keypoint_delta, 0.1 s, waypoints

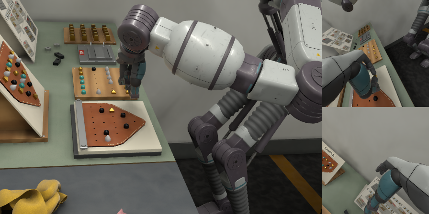R -387 157 1515, 0 100 0, -91 0 -41, 119, tips 21 -14 152, 30 130 154, 6 130 155. L -43 516 1177, 1 100 -4, 31 -4 -95, 0, tips 24 -43 133, 27 -70 136, 9 -55 79. Camera 1357, 3 42 91, 100 -8 0

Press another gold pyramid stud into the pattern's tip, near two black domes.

R499500500501500500501501500 L511504431500500498500500498t502493497i502505496m500500500
